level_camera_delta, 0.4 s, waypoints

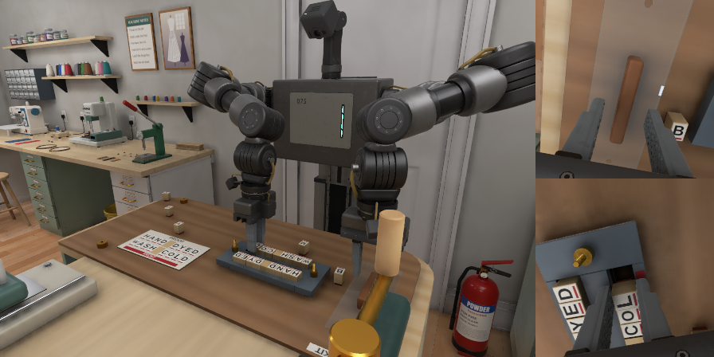R -35 385 699, -2 100 -3, 52 4 85, 23. L 189 367 543, 0 100 0, -85 0 53, 40. Base. Camera 433, -1 30 95, 100 2 0

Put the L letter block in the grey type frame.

R500503498505500497513 L500500501500500500500 B500500500
